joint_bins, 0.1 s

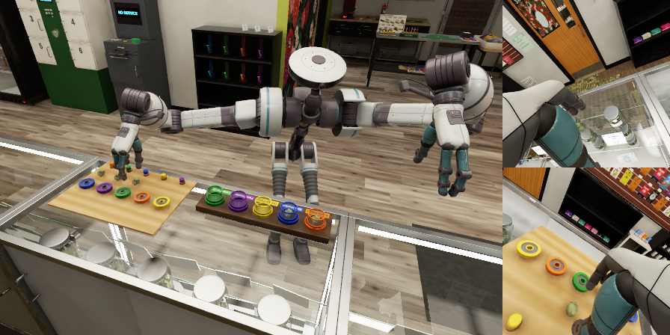R joints -3 75 72 107 73 -88 18, 538 -721 67, 3 -1 -100, 94 -34 3, 39, tips 21 17 153, 22 99 155, 9 54 92. L joints 146 39 -73 87 76 -95 46, 832 173 264, 0 0 -100, -100 0 0, 119, tips 21 14 152, 30 -130 154, 6 -130 154. Torso joints 283. Base. Camera 1462 -301 678, -84 2 -54, 1 100 2

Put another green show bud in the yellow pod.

128 127 127 129 127 129 129 80 128 129 128 128 127 128 128 128 128 128 128 128 128 128 128 128 255 128 128 128 128 128 128 128 128 128 128 128 128 128
